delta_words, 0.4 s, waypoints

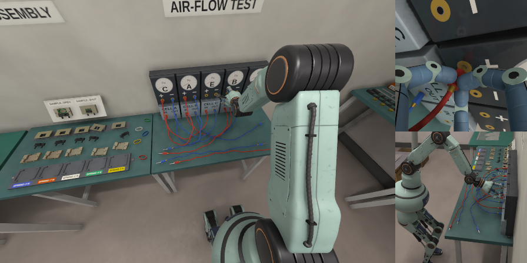R 189 527 666, -6 40 91, 71 -62 32, 7, tips 0 -14 133, 3 2 127, -13 8 132. Base. Head -10 54. Camera 693, 0 81 59, 100 0 0

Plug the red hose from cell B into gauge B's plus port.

R right 1 down 1 away 2 tipaway 1 open 2t500498500i502501500m498501500 B500500500 E499499
